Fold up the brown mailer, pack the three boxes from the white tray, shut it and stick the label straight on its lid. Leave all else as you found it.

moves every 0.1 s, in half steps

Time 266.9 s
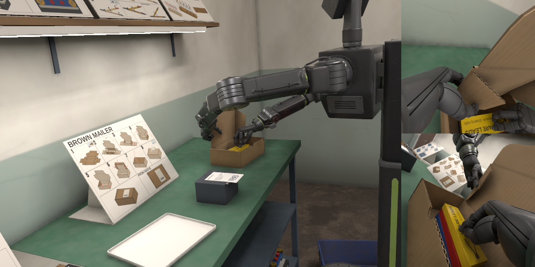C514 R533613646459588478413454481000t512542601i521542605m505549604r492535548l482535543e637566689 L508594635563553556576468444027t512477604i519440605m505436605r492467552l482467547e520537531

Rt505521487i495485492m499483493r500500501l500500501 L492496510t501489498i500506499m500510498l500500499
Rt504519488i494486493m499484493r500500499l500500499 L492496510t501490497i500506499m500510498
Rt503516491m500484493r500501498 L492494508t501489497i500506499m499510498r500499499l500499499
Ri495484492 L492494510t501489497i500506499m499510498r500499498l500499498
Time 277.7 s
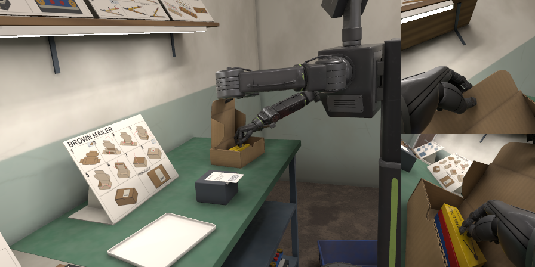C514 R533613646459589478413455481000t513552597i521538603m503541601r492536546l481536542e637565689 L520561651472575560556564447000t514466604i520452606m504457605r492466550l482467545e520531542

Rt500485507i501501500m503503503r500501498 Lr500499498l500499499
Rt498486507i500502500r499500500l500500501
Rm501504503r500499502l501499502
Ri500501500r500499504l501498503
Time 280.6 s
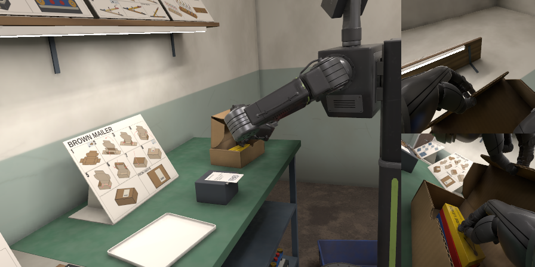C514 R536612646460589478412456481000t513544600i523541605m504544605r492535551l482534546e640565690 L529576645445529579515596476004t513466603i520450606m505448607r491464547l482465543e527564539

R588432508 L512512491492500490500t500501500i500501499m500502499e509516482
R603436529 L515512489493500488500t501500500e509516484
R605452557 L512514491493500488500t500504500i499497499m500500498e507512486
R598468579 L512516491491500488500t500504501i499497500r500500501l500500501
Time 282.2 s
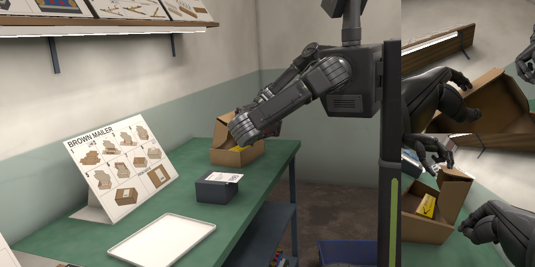C514 R543596687465588468422453458000t513543601i522540605m504543605r492535551l482534546e632524695 L536583639454550573535586463044t512487604i520434605m506429605r491466555l482467550e529567533

R387506467504462510500e386592449 L512516491t500504500i500496500m499504500e508514492
R397512433504466510500e401586441 L512514493
R412518410504472510500e417574442 L510514492
R427524398504478510500 L508512492m500507500e510516492
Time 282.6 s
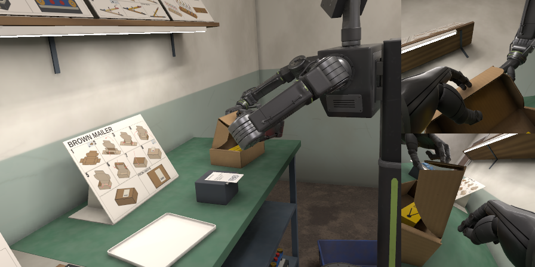C514 R526597679468587463435451442000t513543601i522540605m504543605r492535551l482534546e614537687 L538585638454552572536585462050t512491604i520430605m505426605r491466555l482467550e530569532

R445528399504484508500 L508514494m500508500e512520491
R462530406 L508514494m500509500e515522489
R478526423 L508512494m499510500e512518491
R491520441 L508512496m499510499e508514492
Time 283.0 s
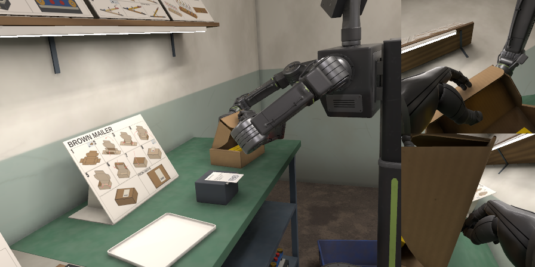C514 R518602663468587462441450437000t513543601i522540605m504543605r492535551l482534546e607542681 L539586637455552573536585462050t512491604i520430605m506427605r491466555l482467550e532572530

R496512464 L506512496m499510499
R499506482
hold
Ri502502501m499502501
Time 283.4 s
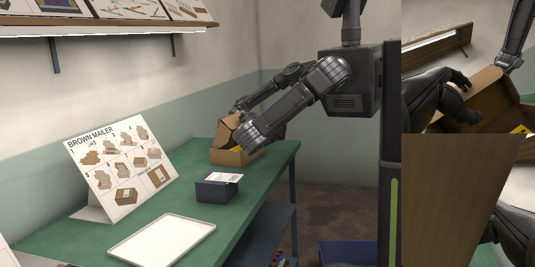C514 R517603660468587462441450437000t513542601i522539604m504543605r492535551l482534546e607542680 L540588637455552572536585462048t512491604i520430605m505432605r491466555l482467550e533573530

Lm499504500
Rm500503501 Lm499503500
R504502494 L502504498498500498500
R506502494500498500500t498495501 L506510494496500496500m500501500
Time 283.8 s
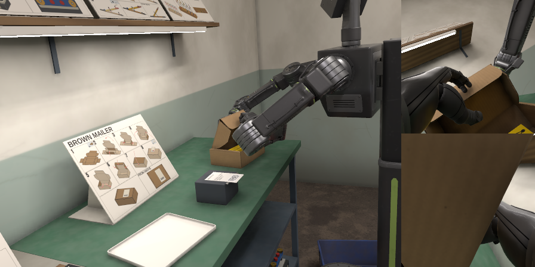C514 R517603659467586462441450437000t512542601i522539604m504544605r492535551l482534546e607542680 L540588637455552572536585462047t512491604i520430605m505433605r491466555l482467550e533573530

R508504492 L515518489494500492500
R510504492t497495501m500502501 L521528485492500490500m500501500
R510504492 L525536483491500486500m500501500
R512504491i502502501 L523540485489500485500m500501500
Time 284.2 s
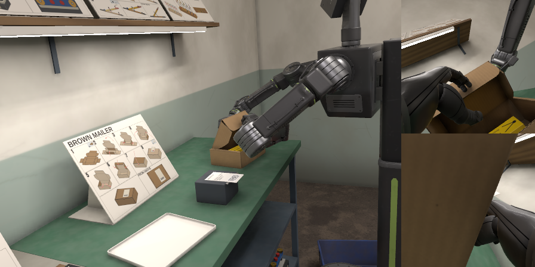C514 R518603659468586462441450436000t512541600i522539605m504544605r492535551l482534546e607542681 L542591635457556571539582459048t512491604i520430605m505432605r491466555l482467550e534575528

R512506491 L521544485489500483500m500500501
R512506493 L517544489489500485500e521524487
R512506493 L514542491491500488500m499497502
R512506493i503503501 L508538492m499495502
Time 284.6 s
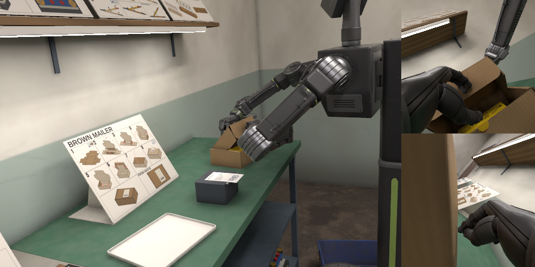C514 R518604658467586462441450437000t512541600i521539604m504544605r492535551l482534546e608542681 L546597632462563568546577455046t512491604i520430605m506436604r491466555l482467550e537578526

R510506494 L506532496m499492502
L502522498m499491503
Lm499489503
Lm499488503
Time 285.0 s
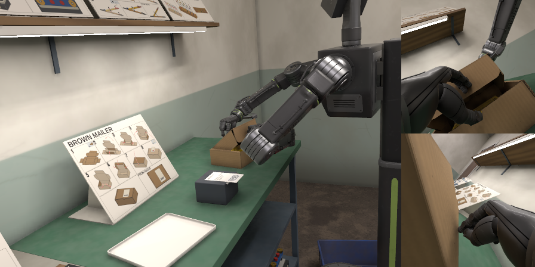C514 R519604658467586462441450437000t512541600i522539604m504544605r492535551l482534546e609542682 L548602631463565567547575454046t512491604i520430605m506436604r491466555l482467550e538580525

Rt497495501 Lm498487502
Lm498487502
Lm498486502
R510506492500500500500 L496508500m498486502
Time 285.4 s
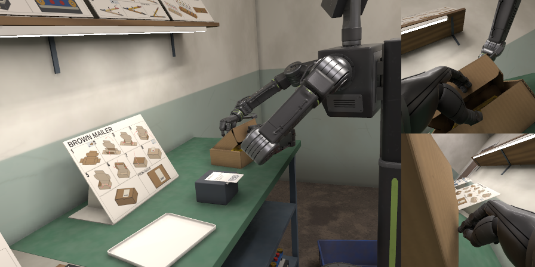C514 R519604657467586462441450437000t512541600i522539604m504544605r492535551l482534546e609542682 L548602631463565567547575454047t512491604i520430605m505434604r491466555l482467550e538580525

R517508487500502500500 L500516492498502498500m499485502
R521510485 L503524488498504498500m499485502
R523512485500502498500 L505530488m498485502
R521516485 L504534492
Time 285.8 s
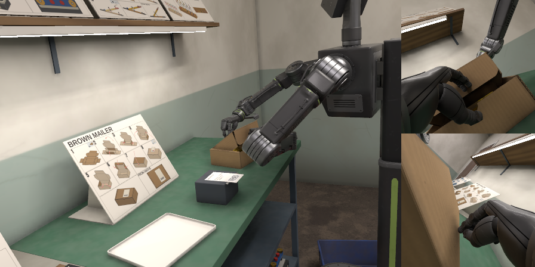C514 R520604657466586462440449438000t512540600i521538604m504544605r492535551l482534546e611541684 L549605629464565567547575453049t512491604i520430605m505430605r491466555l482467550e539580523

R517520487 L504536496
R517522487 L506532496
R517526487i503503501 L508522494
R517526487t499498501 L513502489m499488501
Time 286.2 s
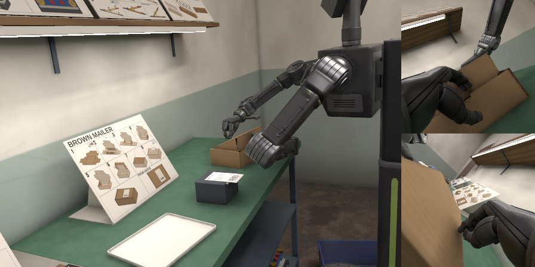C514 R522604656466586462440449438000t510537601i522539604m504546606r492535551l482534546e612541685 L551610628465565567547574452050t512491604i520430605m504428606r491466555l482467550e541582523

R515528487t499502500i501500500m500498499l501500501 L517478485e496494496
R513526489i500499500r500500501 L515470487m500490500
Rt500503500 L508476492m501492499
Ri499498500m500498499l500500501 L502486498m501493499
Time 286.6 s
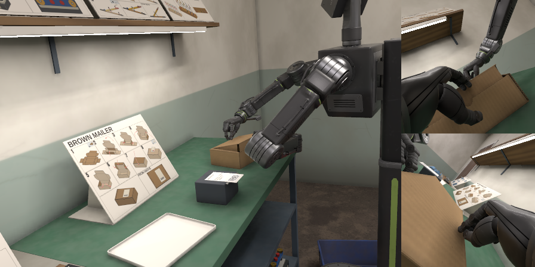C514 R523605655466586462440449438000t510538602i522539605m504546606r492535552l482534547e613542685 L554607626465566567547574452051t512491604i520430605m505426606r491466555l482467550e541582522

Rt499499501i499500500m500499499 Lm501494499
Rr500500499l500500499 Lm500496500
Rt501501500i498498499m501497498l500500499 Lm500507500
Rr499500500l501500500 Lm500509500
